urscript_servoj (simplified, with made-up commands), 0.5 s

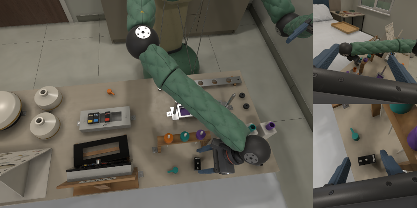R joints 82 20 -92 50 -117 109 138, 1001 -303 80, -21 -56 -80, -94 35 -1, 68. L joints 53 20 -25 101 -97 63 -26, 870 9 428, 33 -93 -18, -95 -32 -5, 110. Torso joints 620. Camera 1105 -517 835, -45 15 -88, 32 95 0
right: servoj([1.4305, 0.3575, -1.6067, 0.8676, -2.0467, 1.9023, 2.4131])
right: rq_move(98)
left: servoj([0.9207, 0.3546, -0.4283, 1.7583, -1.6929, 1.0982, -0.4483])
left: rq_move(0)
set_torso([0.620])

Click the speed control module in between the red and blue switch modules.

right: servoj([1.4009, 0.3384, -1.6112, 0.8180, -2.0489, 1.8761, 2.4114])
left: servoj([0.9206, 0.3543, -0.4284, 1.7574, -1.6926, 1.0981, -0.4489])
